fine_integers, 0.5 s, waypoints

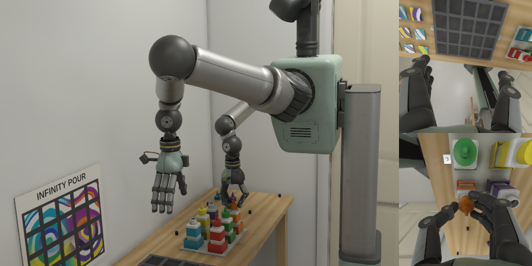R 360 -194 943, -1 0 -100, 100 0 -1, 27, tips 0 -22 145, 23 14 145, 0 23 147, -23 16 145. L 392 274 1125, 0 0 -100, 0 -100 0, 126, tips 0 76 145, 23 -74 147, 0 -74 147, -23 -74 147. Base. Camera -159 1394 1575, 37 -91 -20, -93 -37 -4
36046,-19447,94288,-22131,-22188,58,2748,0,-2176,14470,2303,1448,14499,0,2342,14728,-2303,1572,14537,39210,27450,112513,-31406,-11,35,12610,0,7573,14486,2303,-7407,14654,0,-7407,14654,-2303,-7407,14654,0,0,0

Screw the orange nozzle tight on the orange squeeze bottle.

36120,-19670,94268,-10227,-29601,54,3409,0,-2561,14419,2303,1935,14502,0,2829,14742,-2303,2032,14539,39223,27465,112504,-31394,-11,36,12610,0,7575,14485,2303,-7408,14653,0,-7408,14653,-2303,-7408,14653,16,9,3
